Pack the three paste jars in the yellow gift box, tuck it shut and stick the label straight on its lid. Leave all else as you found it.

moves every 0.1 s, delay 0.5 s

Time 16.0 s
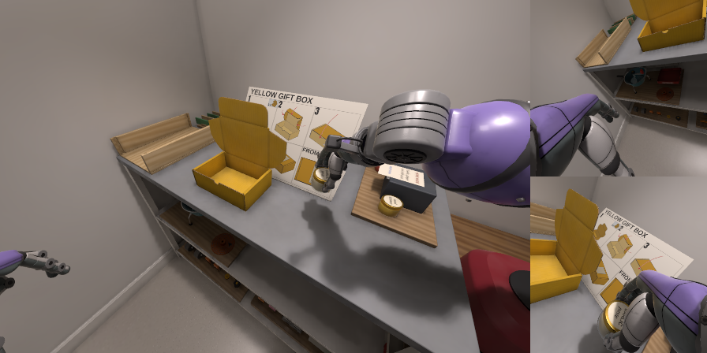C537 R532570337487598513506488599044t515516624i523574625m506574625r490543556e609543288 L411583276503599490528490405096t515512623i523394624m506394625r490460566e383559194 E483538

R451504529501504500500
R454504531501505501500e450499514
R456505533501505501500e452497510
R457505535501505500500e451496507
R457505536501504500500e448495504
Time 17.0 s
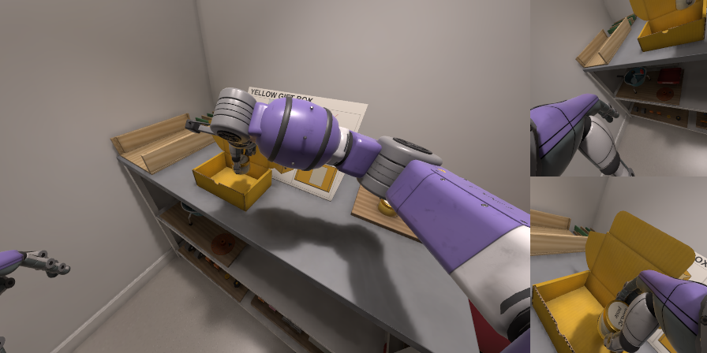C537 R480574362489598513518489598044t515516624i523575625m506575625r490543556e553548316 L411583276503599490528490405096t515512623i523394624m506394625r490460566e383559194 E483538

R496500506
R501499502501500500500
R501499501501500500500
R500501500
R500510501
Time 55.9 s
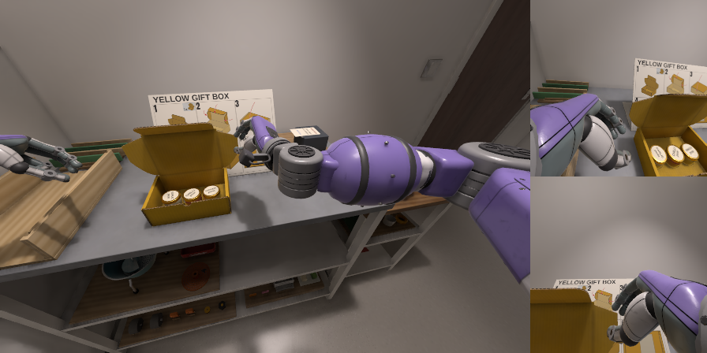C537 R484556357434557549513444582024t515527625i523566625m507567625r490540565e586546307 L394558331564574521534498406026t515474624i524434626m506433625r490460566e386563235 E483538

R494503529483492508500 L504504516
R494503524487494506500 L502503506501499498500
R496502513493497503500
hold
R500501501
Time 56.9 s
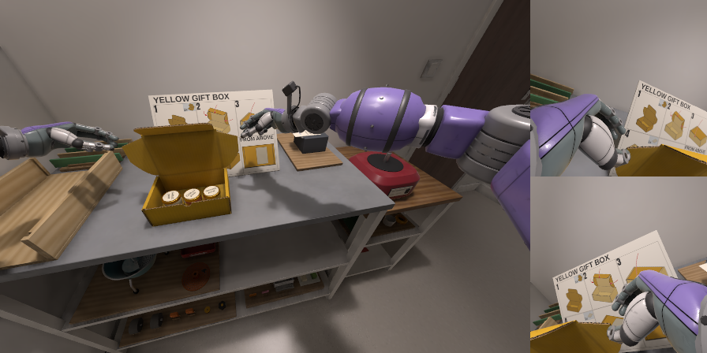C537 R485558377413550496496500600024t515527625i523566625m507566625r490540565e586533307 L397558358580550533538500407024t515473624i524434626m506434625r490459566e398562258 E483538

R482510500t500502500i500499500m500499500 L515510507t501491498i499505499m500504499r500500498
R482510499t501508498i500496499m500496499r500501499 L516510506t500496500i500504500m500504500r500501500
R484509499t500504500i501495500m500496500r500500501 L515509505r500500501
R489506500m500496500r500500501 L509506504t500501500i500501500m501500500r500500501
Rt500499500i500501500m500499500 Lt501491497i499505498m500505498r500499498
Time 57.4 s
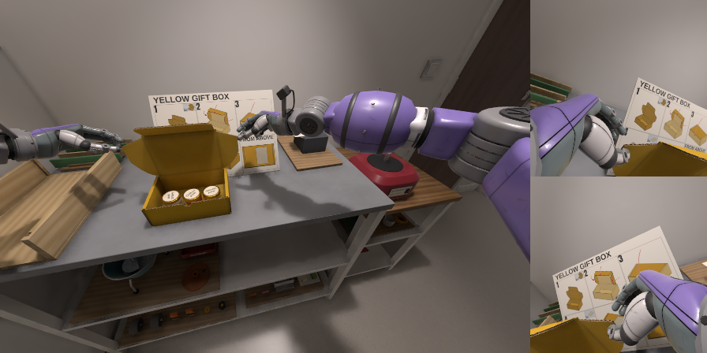C537 R480560377414550496496500600020t515530624i523565625m506565625r490540565e583534309 L400561360580550533538500407019t515470624i524437625m506436625r490459566e399565258 E483538

Rt501509497i499496498m500495498r500500498 L501500500t501483495i499508497m500508497r500500497
Rt500503500i500496500m500496500r500501500 Lt501488497i499505498m500506498r500500497
Ri500498501m500497501r500500501 Lt501489496i499505498m500505498r500500497
Rt499499502i500498501m500498501r500500501 Lt501488495i499506498m499506497r500500497
Rt499502501i500496500m500496500 Lt501487495i499507498m499507497r500500497
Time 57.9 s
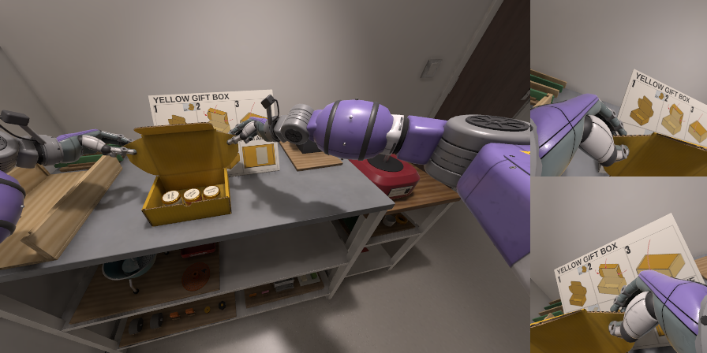C537 R474564377414550496496500600011t515534624i524560625m506561625r490540566e578537311 L406564362580550533538500408011t516466624i523441625m506440625r490460566e402568258 E483538

Rt500504500i500495500m500495500 Lr500500497
Rt500505500i500495500m500501500 Lt502487495i499508498m500507497r500499497
Rt501506498i499498499m500498499 Lm500508497r500499497
Rt501514494i498495497m500494496r500500497 Lt502486494i499508497
Rt502520491i498491496m499489495
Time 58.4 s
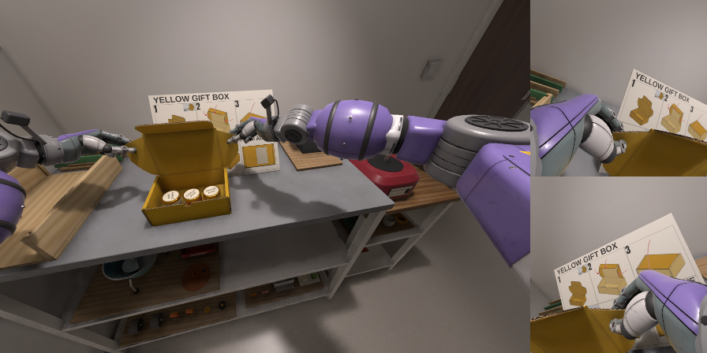C537 R474564377414550497496500600004t515537624i524557625m506556625r490540566e578537311 L406564362580550533538500407000t516458622i523445624m506444623r490459561e402568258 E483538

Ri498491496m499490495r500500497 Lt502485494i498508497r500499499
Ri498491496m499490495r500500497
Rr500500497
R500500499500501500500t503519492r500500497 L500500500500499501500
R500501494500506498500r500501497e502503499 L501500496499493502500
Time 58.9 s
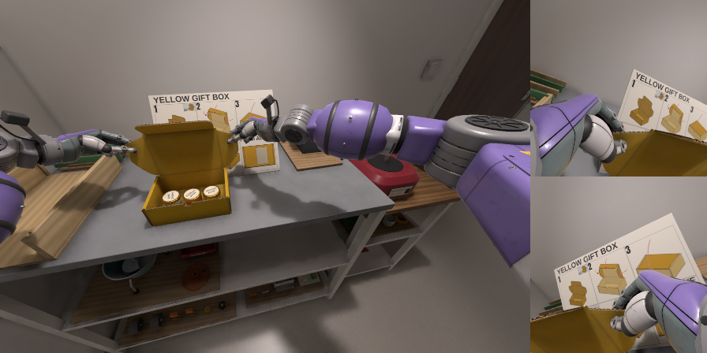C537 R474564377414550496496500600000t515541624i523554625m507555625r490540564e578537311 L406564362580550533538500407000t516459622i523446624m506445624r490458557e402568258 E483538

R501501490500512496500e504507498 L503500491498487503500
R500500487499516495500r500501498 L506500488497484504500
R498500487499518495500 L508500488497483504500
R496500488499518496500m499489494r500501498 L510500490497483504500t502484494m499509496r500499500
R494500487499518496500 L511500491497483504500
R491499486499518495500 L514500492496482503500t503485494m499511495
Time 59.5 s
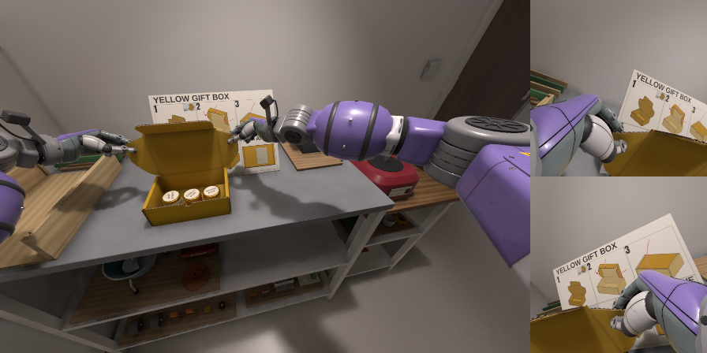C537 R474564376414551499499500600000t515541624i523553625m507554625r490541559e579538311 L406564362578551536542500409000t516459622i523446625m506445624r490457556e401569256 E483538

R488499487498517495500e470494510 L515500494496482503500
R486499487497517496500t504517493m498487493r500501500e465493510 L517500496496483503500
R484499488497517496500e462494509 L517501497496483503500t504486494i499510496
R484500489497517496500e457495508 L517501499495483502500
R484500491497517495500i498488496m498490495e456495506 L517501500495483502500
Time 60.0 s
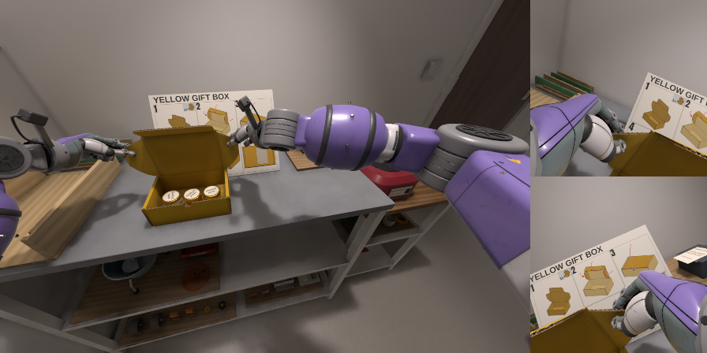C537 R474564371422558525530500595000t514542623i523553624m507556625r490542556e575541312 L409564356560559555567500426000t515458622i522446625m506443625r490457556e398575247 E483538

R484502490498517497500e456497503 L518502499496483501500t501485494i497512495m499507496
R485503488499516499500t501518492i497489496m499491496e459499501 L518504497498484500500
R487507484503513503500 L516508493503487499500e512510504
R491511481507509505500 L514513488508491498500t500483493i499511496m500505497e507518490
R495516479510503508500t499519492i498486494m499492496 L511517485513496496500e503525475
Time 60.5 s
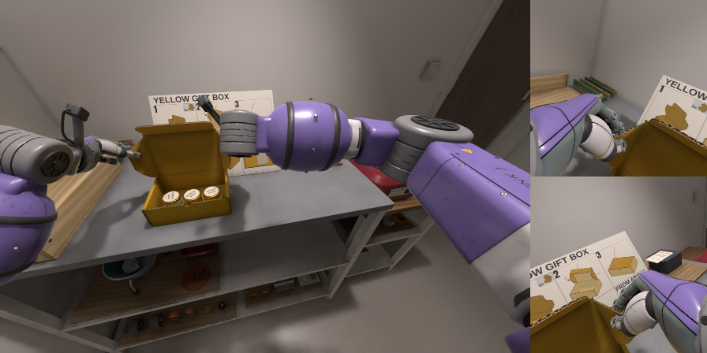C537 R470564367438564545559500580000t516541624i524556625m507554624r490543556e559539317 L414564354536565567588500452000t517458623i524444625m506446624r490457556e402578250 E483538

R497520479512499510500e503527498 L509521483515500495500e501529464
R498523480513498511500t498518492i498487495e506537496 L508524484516502495500t499484493e501528459
R498525482513497511500e506548491 L508526486517502495500e504526457
R497527484513497511500e507558485 L507528488516502495500
R497529486513497511500e507562479 L506530490516502496500
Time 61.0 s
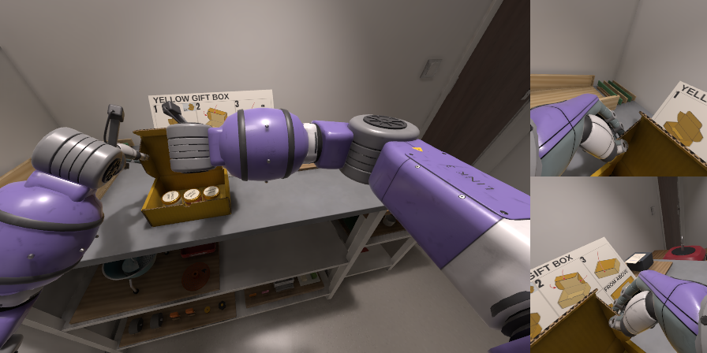C537 R467566361453559566580499559000t518541624i523557626m507554625r490543556e543542317 L420566350516559579598501479000t518459623i524443625m506446624r490457556e408585251 E483538

R496529489513497510500t499517493m499488494e507559475 L505529493515502496500
R496525492511497509500e506551473 L505526495513502496500
R496517496506497505500e504532481 L504517499508502497500i497513495m499509496
L504510501
L503505503
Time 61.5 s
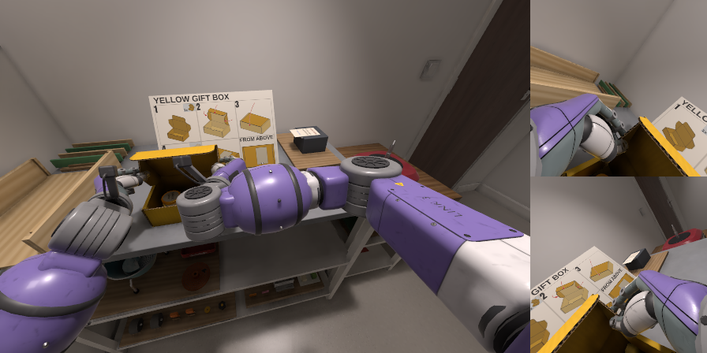C537 R469574352444529577581500559000t516541624i525557626m506556626r490543556e547566312 L422574342519529594598501480001t517459623i524443625m506444624r490457556e410598230 E483538

R495504500499498499500
hold
hold
hold
R497503501t501516494m501489494 L501504503t501488496i497510497m500507497
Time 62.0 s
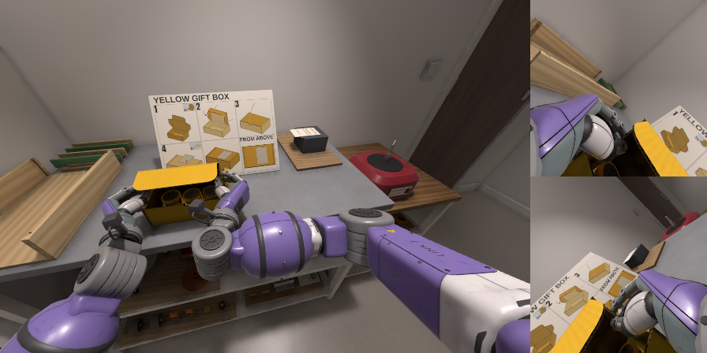C537 R469581349441512580581500559000t515541624i525556625m505556626r490543556e549580304 L422581339520512597598500480001t516459623i525443625m506443625r490457556e415602222 E483538

R498503501t501514495i496489496m501490495e504505497 L500503501t500496499i499503499m500502499
R498503501t500512496i497490497 L500503491498502501500t500501500i500499500m500499500
Rt500512496i497491497m499491496 L498501480497502502500t500499500m499500500
Rt500511496i498492497 L487494474493506506500t500500499m500499500
Rm499493496 L476487475488510511500m500501499e445456473
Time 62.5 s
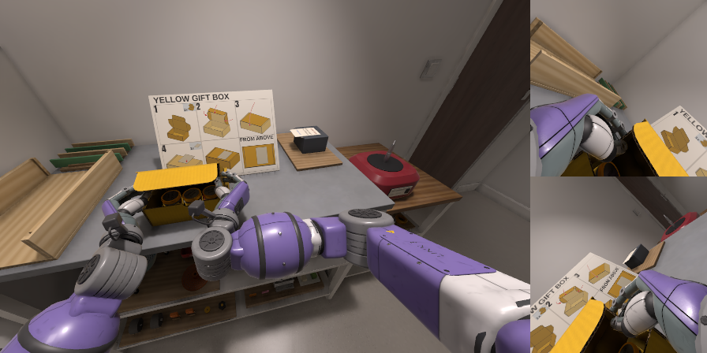C537 R469581349441512580581500559000t515541624i525556625m505556626r490543556e549580304 L422581339520512597598500480001t516459623i525443625m506444625r490457556e415603221 E483538

Ri499495498m500495498 L471481482485513515500t501500499i500497500m500497500e436437479
Ri500499500m501500500 L472476488483514517500t501501498i500491500m500491500r500502504e440427486
Rt501518494m500501500 L480470495483515518500t500502497i500486500m500485500r500503506e452427497
Rt501514496i499497499m499498499 L493468502482515518500t499513499i500484500m501483500r500503507
Rt500512496 L502468509482515517500t499515500i499486500m501486500r500501505
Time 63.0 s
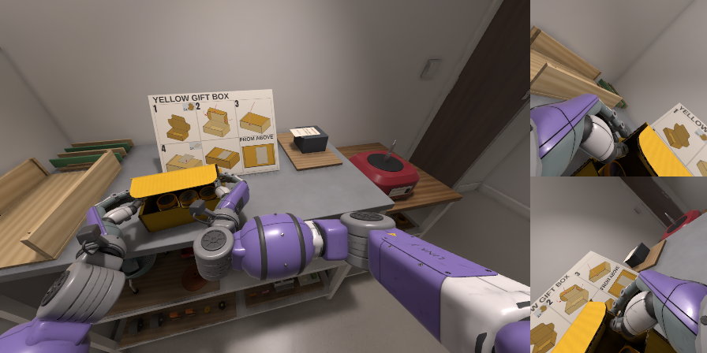C537 R469581349440512579579500561000t515538625i523552624m506552624r490543556e549581303 L420579330526519595596504473010t515467625i524442625m506442625r490457556e409599214 E483538

L508468512482515517500t500510501r500500504
L516470514483516517500
L522475515483516517500
L530483517483516517500
L538490518483515517500
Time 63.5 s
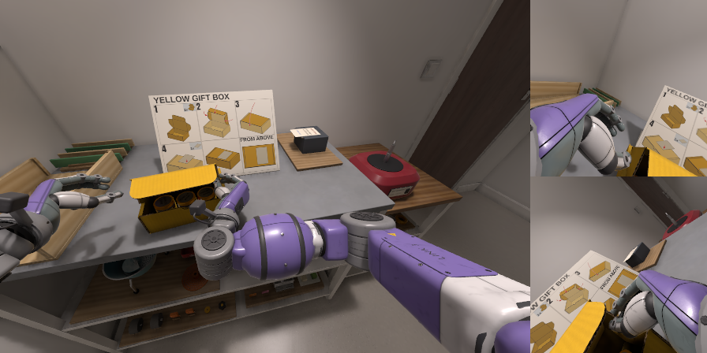C537 R469581349440513579580500561000t516537625i523551624m506551623r490543556e550581303 L413568327536554576583519447040t515480624i524425625m506425625r490460563e384568211 E483538

L546496519483515518500
Rt500509498i499497499 L550501519484515518500
Rt500503499i500499499m500499499 L553503519483515517500e534479559
Rt500499500i500501500m500501500 L553505519483515517500
Ri500502500m500502500 L547508518486513515500
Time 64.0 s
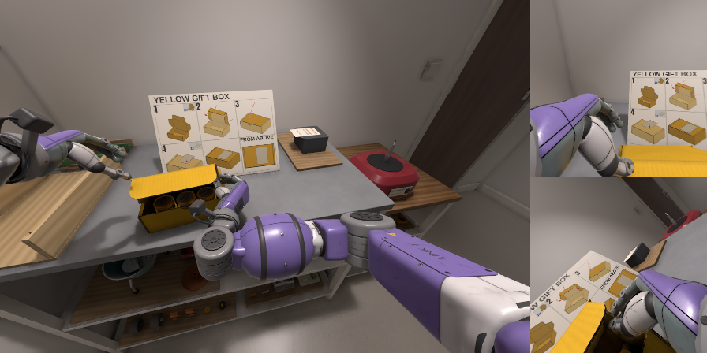C537 R469581349440513579580500560000t516537625i523551624m506551623r490543556e550581303 L423557333531584544558520421053t515487624i523420625m507419625r490460566e384558233 E483538

Rt500499499i500502500m500503500 L542513515488511513500
Rt500498499i500503500m500503500 L529518510493506508500
R501500498 L517520505497503503500
R504499489500499500500t499494500i500509501m500508501r500499503e505507494 L508516502
R510498482500498499500t499498500i501506501m500506502r500498506e513513489
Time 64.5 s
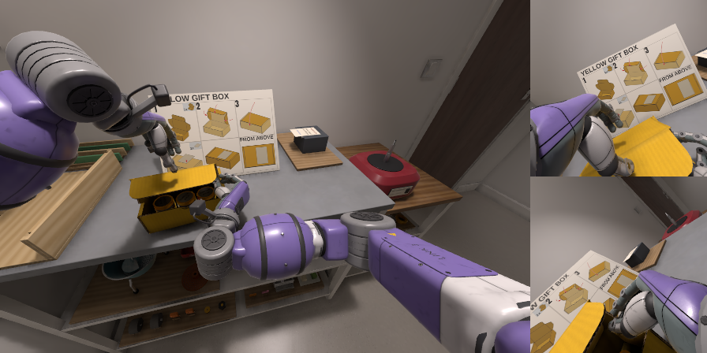C537 R469581349440513579580500560002t516535625i523552624m506551623r490543556e549581303 L449558342509599510530507405053t515487624i523420625m507419625r490460566e400548265 E483538

R521497486501491495500t499494500i501510501m501510502r500497507e535510488
R530496495502484490500t500490500i501512501m501513501r500498506e558501488 Lt500498500
R535495504503479486500t500490500i500512500m500512500e572490487 Lt500498500
R533495509503477485500t500501500i500501500m500501500r500500502e573479486
R526496514503476485500t500499500i500502500m500501500 Lt501498500i501501500
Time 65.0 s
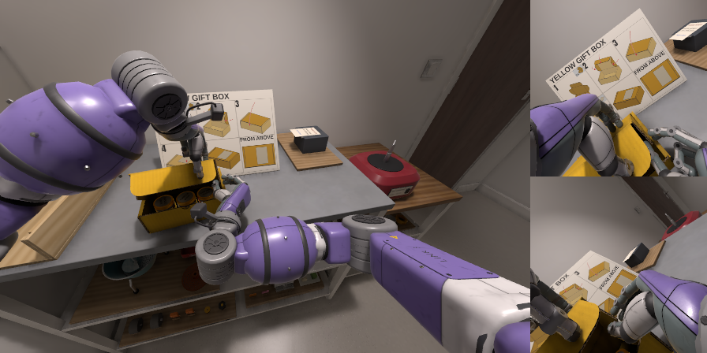C537 R470581346439514578579500561013t516531625i523559625m506558624r490543558e551582302 L459566345500600500521500402054t515488624i523419625m507419625r490460566e412547275 E483538

R519497519502476485500t500493500i500507500m500507500r500500501
R512498525502476484500t500486500i500514500m500514500
R507500529502476484500t500483500i500516500m500516500 Lt502497500
R503501530502476485500t500483500i500516500m500516500
R500500532502476485500
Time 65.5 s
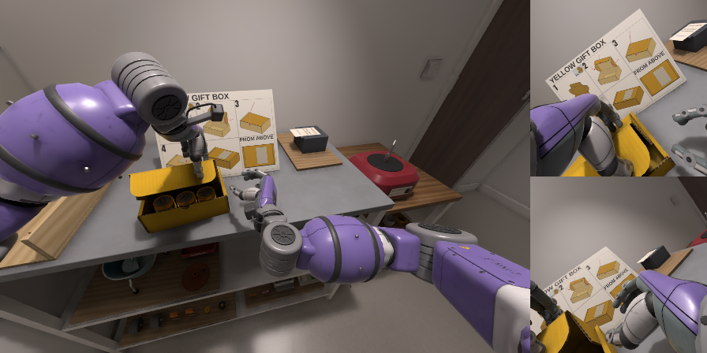C537 R484580345422526557554483582032t515524625i524570625m506570625r490540565e578581296 L459566345500600500521500402053t514488624i523419625m507419625r490460566e412548275 E483538

R498500532502477485500
R497500532502477485500
R495500529502478486500 Li499501500
R494499528502480487500
R491500526502481486500 Lt501497500
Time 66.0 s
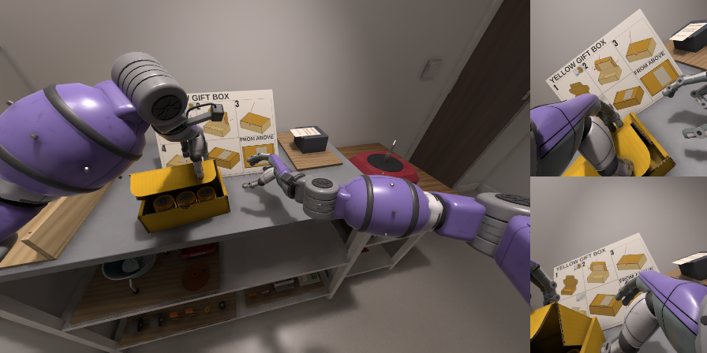C537 R488580357415547523508470595074t515503625i524592626m506591625r490540566e596561295 L459566345500600500521500402053t515487624i524419625m507419625r490460566e412548275 E483538

R484502524503479485500
R473505518503478484500e432475520
R461510510503477484500e429499516 Le500500500
R458516502502481486500e438515511 Lt501497500
R463523494501487490500e455522506 Li501502501
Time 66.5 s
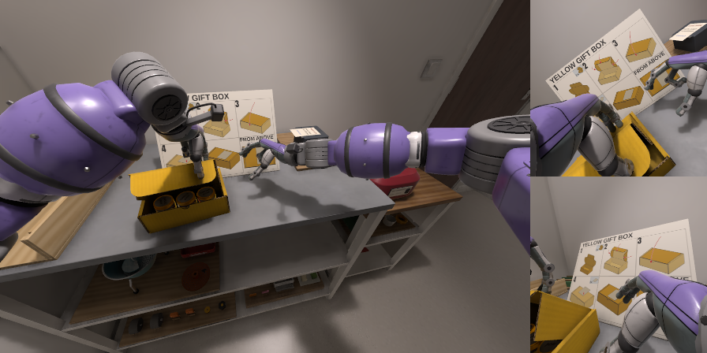C537 R486582371426567493464470588080t515499625i524594625m506594625r490540566e587536307 L459566345500600500521500402053t515487624i523419625m507419625r490460566e412547275 E483538

R473525490501492494500e474521502
R483524489
R491518492 Li500501500
hold
R500501500 Li500501499
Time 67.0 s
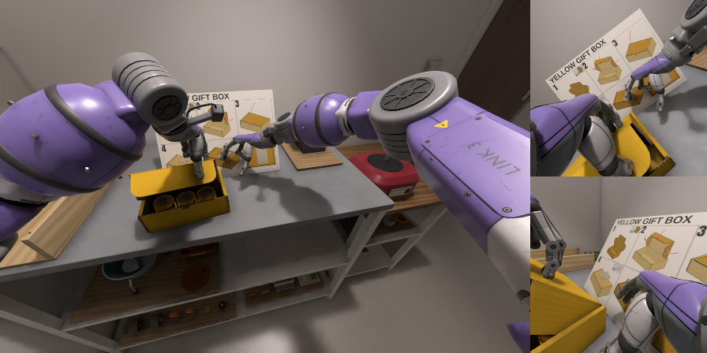C537 R469589375454584472426481565080t515499625i524594625m506594625r490540566e549529317 L459566345500600500521500402052t515486624i524420626m507419625r490460566e412547275 E483538

hold
R500500500
R498500499500499500500 L499503499500498500500t500498500
R496500498500497500500 L498506498500494501500
R495500498500496500500 L497510498501492501500i499501500
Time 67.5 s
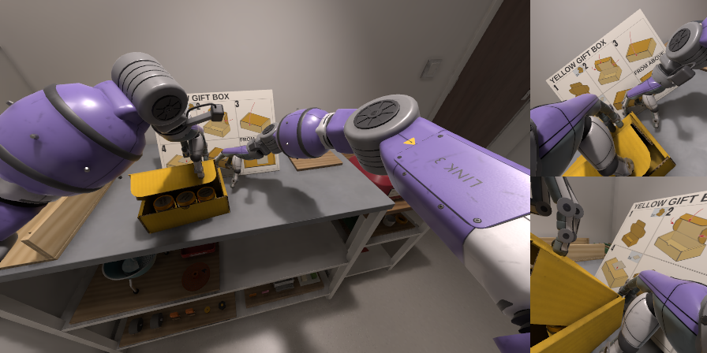C537 R464596372457585471424483563080t515499625i524594625m506594625r490540566e546534317 L459566345500600500521500402052t516486624i524420626m507419625r490460566e412547275 E483538

R495501498500496500500 L496513498504491501500
R495501497500495500500 L496514499507493502500
R494501497500495500500 L497514500509496504500m500501501
R494500498500495500500 L498514503509498504500t499496499
R494500497500496500500 L497512505507500503500t498496499
R496500498500497500500 L496512507t498495499e497503497
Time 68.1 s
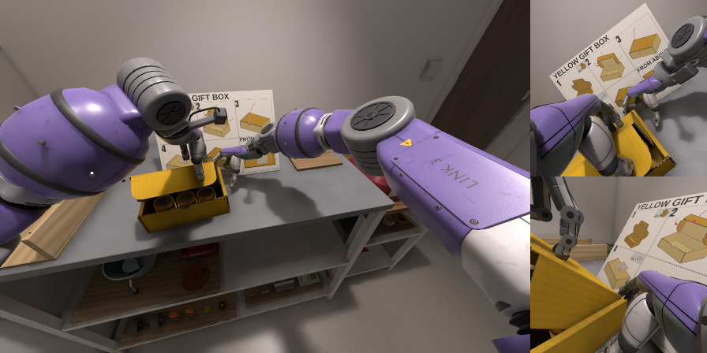C537 R463596371457585470422482560080t515499625i524594625m506594625r490540566e544534317 L459568344500600501528501404052t516487625i524420625m507419625r490460566e412549275 E483538

L496510509t498494500m499501500
R499501500 L497510507501499500500t499493500
L498510504503500501500t499492500i501500500m500502500
L498510501505500502500t500491500
Ri500499500 L499510498508500503500t501493500i500502500
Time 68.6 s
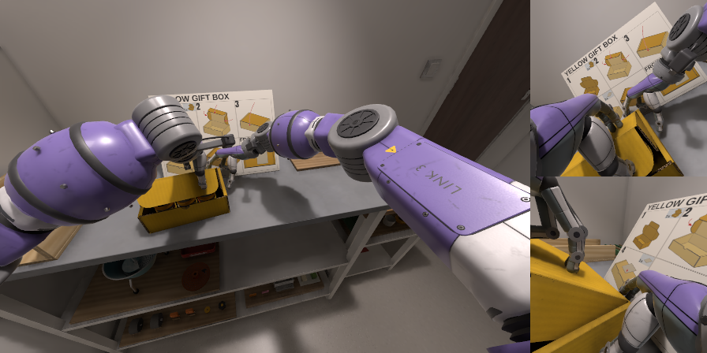C537 R460596369460585467417482553080t515499625i524594625m506594625r490540566e540537317 L458574345495599514534515407055t516489624i523420625m507419626r490460566e410554273 E483538

L500511496509500503500t501491500i499504500m500504499r500500498
Ri501498500 L501511495510500504500t500492500r500500497
L501510494508500503500t500496500i500501500m500502500r500500499
L501507494506500502500t500501500i500499500m500500501r500500502
L502505493501500500500t500502500i500499500m500499500
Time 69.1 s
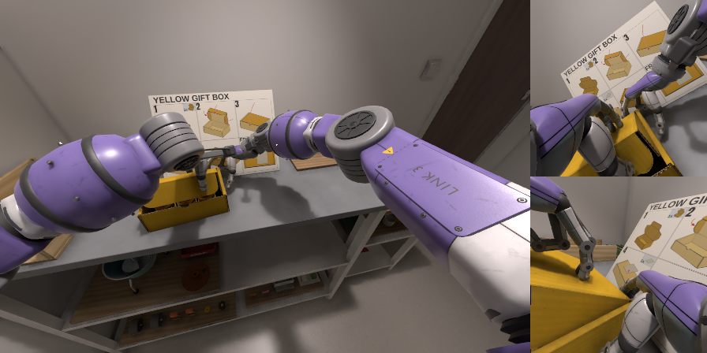C537 R460596369460585466417482553081t515499625i523595625m506594625r490540566e539538317 L457578348493598521533522408055t515490624i524420625m506419625r490460566e409556271 E483538

L502503493496499499500t500502500i500498500m500499500
L503501492491500497500t500502500m500499499
L503501491488500496500t500501500
Ri499500500 L503503492486500495500m500503500e502493505
Ri499501500 L502506494486500495500m500504500
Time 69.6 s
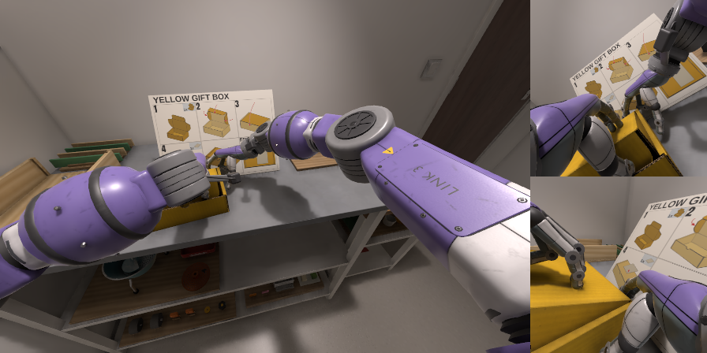C537 R460596369460585466417482553080t515499625i524595625m506594625r490540566e539537317 L458581345488593534532536412056t515490624i524420625m506418626r490460564e407560268 E483538

L501509497487500496500
L501508498491500497500m499506500
L501508499494500498500m499506500
L500508499m500506500
L500507499498500499500
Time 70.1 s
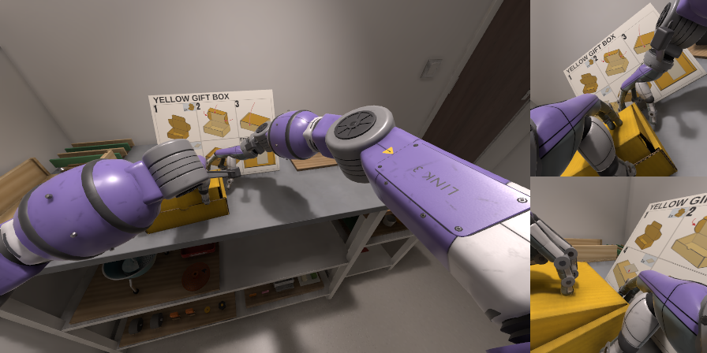C537 R460596369460585466417482552080t515499625i524593625m506594625r490540566e539537317 L459582341493598520534521408062t515492624i524416625m507413625r490460566e408559270 E483538

hold
hold
R504491505500499499500 L499492500500501499500t500496500i500503500m500505500
R509481511500499498500t500502500i500497500m500497500 L497481500500503499500t500495500i500505500m500506500
R519472513501498495500t500507500i500491500m500492500 L490475501500508497500t500495500i500505500m500505500
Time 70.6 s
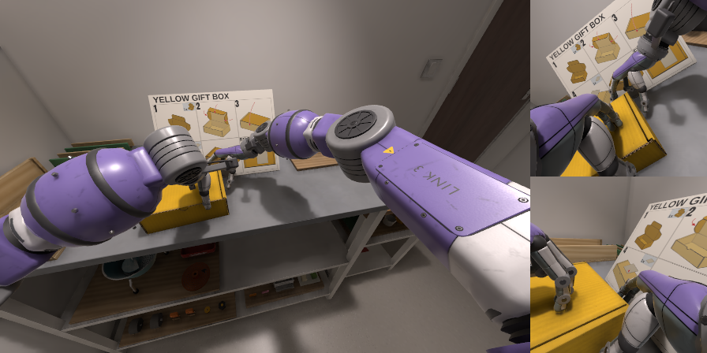C537 R460596369460585466417482552080t515499625i523594625m506594625r490540566e539537317 L460586340498600506534506406060t515492624i524418625m506416626r490460566e409559271 E483538

R529470511502497493500t500511500i500487500m500488500e509484501 L483478502501514496500t500495500i500505500m500505500
R539473506504496490500t500510500i500488500m500488500e523477501 L478485502502517495500t500496500i500505500m500505500
R545481500504495488500t500510500i500488500m500488500e530473498 L478492502502518494500t500496500i500505500m500505500
R550483496504494486500t500509500i500488500m500488500e533472497 L478496502501519494500t500496500i500505500m500505500
R550486494504494486500t500509500i500488500m500488500e532477496 L478498502501519494500t499496500i500505500m500505500
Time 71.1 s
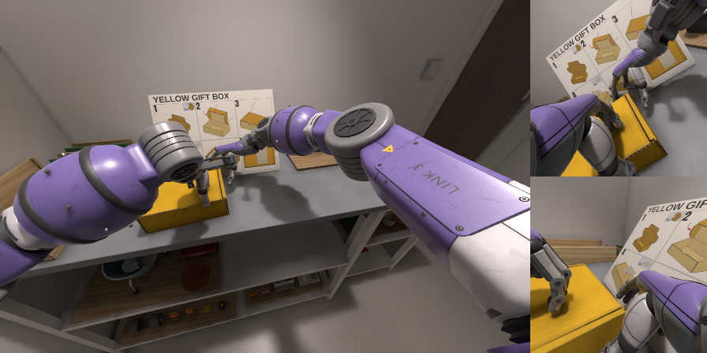C537 R461592371462586466416483552079t515499625i523594625m506594625r490540566e538536317 L459583339499600505532506406053t515489624i524420625m506421625r490460566e409557270 E483538

R551485495504493486500t500510500i500495500m500495500e530479493 L477498503502519494500t499495500i500505500m500505500
R550487495503493486500t500510500i500496500m500496500e525484493 L477499503502518494500t500495500i500505500m500505500
R552488495504493486500t500504499i500496499m500496499e526485493 L476498503502518494500t500495500i500505500m500505500
R552489496503494486500t500501500i500499500m500498500e525488491 L477498502501518494500t500495500i500505500m500505500
R552490497503494486500t500504499i500499500m500499500e523493493 L478497502502519494500t500495500i500505500m500505500
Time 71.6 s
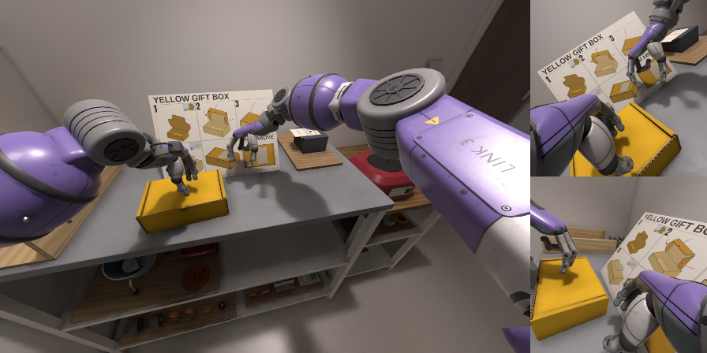C537 R482581373481593469411496545045t515515625i523574625m506575625r490540566e549524317 L449576340509599506504506400039t516483624i524428625m506429625r490460566e398555261 E483538

R552492497502493487500t501511498i500497500m500497499r500501498 L478498503502519494500t500495500i500505500m500505500
R552494498502493488500t500502500i501500500m500499500r500501500e521498493 L478499503501518495500t500495500i500506500m500505500
R551495499502493488500i500502500m500501500r500500501 L480499503501517496500t500495500
R553496499501493487500 L482498503502516496500t500495500
R553497499501493487500e515500494 L486499502501513496500t500495500
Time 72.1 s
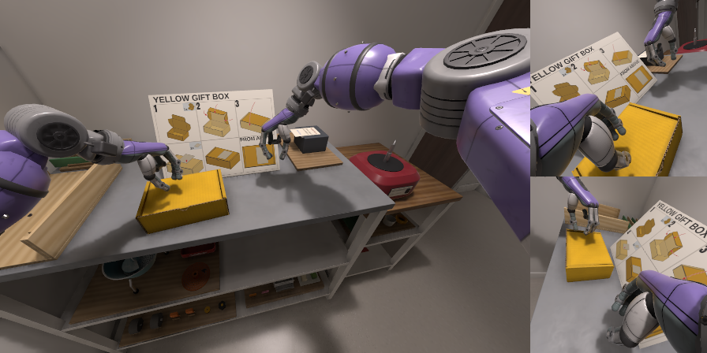C537 R510574371507597476408515535025t515525624i523565625m506566625r490540566e565515313 L438575341521598503471509405024t515475624i524436626m506437625r490460566e392556253 E483538

R552499500501494488500t500499500e515503495 L492500501500507498500t500498500m500501500
R552499500501494489500e514503496 Lt500495499i500502499m500503499
R550498500501494489500e514504495 L500499500t500497500i500500499m500500499
R548499500501494489500 Li500499500m500499500
R541499501500495491500
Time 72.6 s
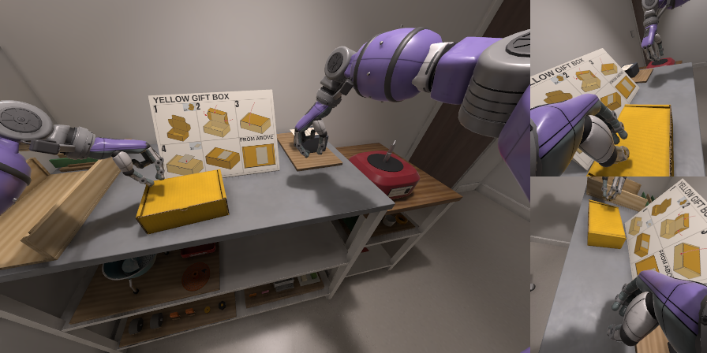C537 R541570370533593483410537524023t515528624i523566625m506566625r490540566e577514308 L427574343531595497442517420009t515467625i524444626m506443625r490460566e395555257 E483538

R531500500500496493500 L500501500500500500500
R517500500500498495500
R505500500
hold
hold
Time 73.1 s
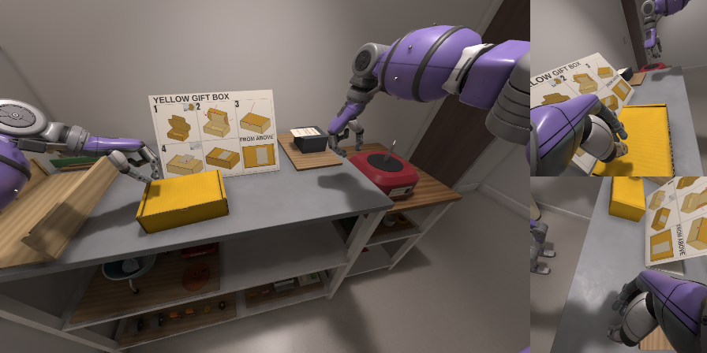C537 R568570371552585489417553515024t515527624i523567625m506566625r490540566e584516306 L425574343532595496439517422004t515463625i524444625m506444625r490460566e395555258 E483538

R500500500
B502497504
B506491510
B510485518
B515480524
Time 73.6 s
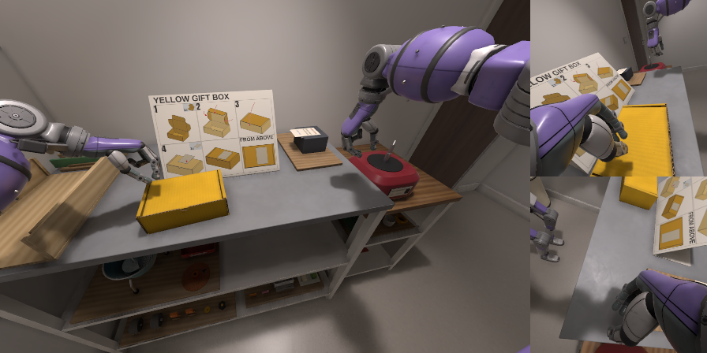C537 R575569371557582490419558513024t515527624i523567625m506566625r490540566e585516305 L425574343532595496439517422004t515463625i524443625m506444625r490460566e395555258 E483538

B519475531
B522470536
B524467540
B526465542
B527464543
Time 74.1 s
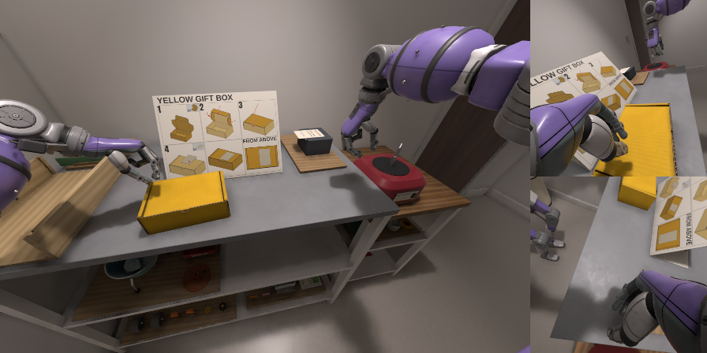C537 R575569371557582490419558513024t515527624i523567625m506566625r490540566e585516305 L425574343532595496439517422004t515463625i524443625m506444625r490460566e395555258 E483538

B527464544
B526466543
B524468540
B522470537
B519474532
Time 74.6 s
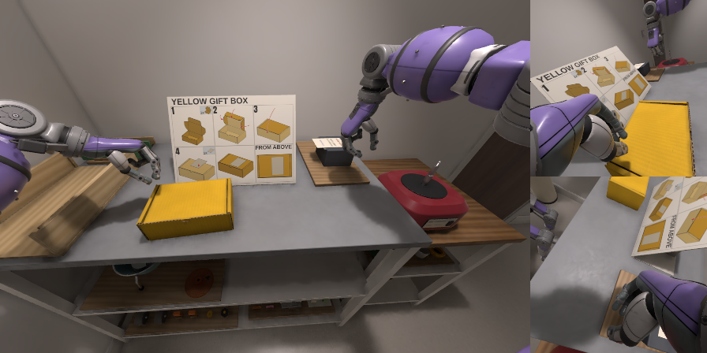C537 R575569371557582490419558513024t515527624i523567625m506566625r490540566e585516302 L425574343532595496439517422004t515463625i524443625m506444625r490460566e395555258 E483538

B515479526
L499500499 B511484519
B507490512
B503496506
hold
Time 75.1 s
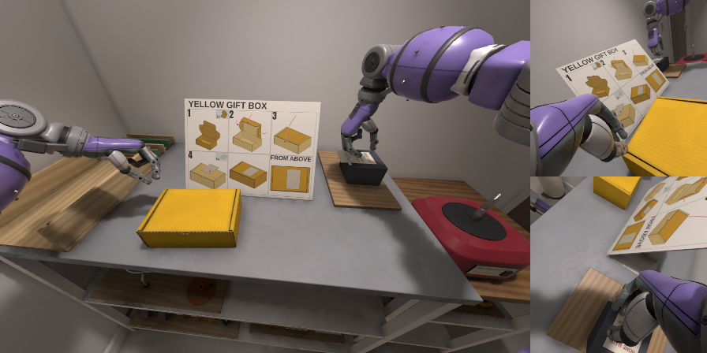C537 R575569371557582490419558513024t515527624i523567625m506566625r490540566e584516305 L425574343532595496439517422004t515463625i524443625m506444625r490460566e395555258 E483538

hold
hold
hold
hold
hold
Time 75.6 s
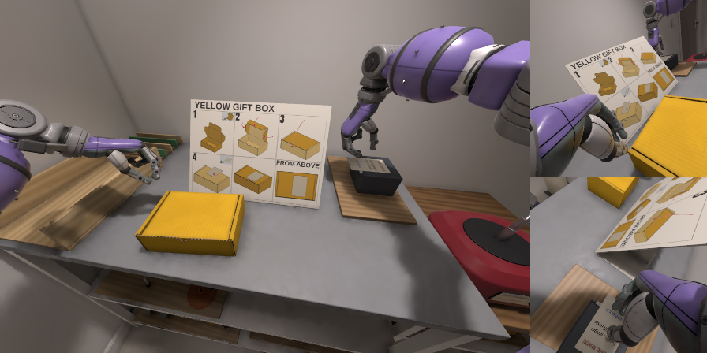C537 R575569371557582490419558513024t515527624i523567625m506566625r490540566e584516305 L425574343532595496439517422004t515463625i524443625m506444625r490460566e395555258 E483538

hold
R494507504
R488514508
R484518511
R485518510
R491519506
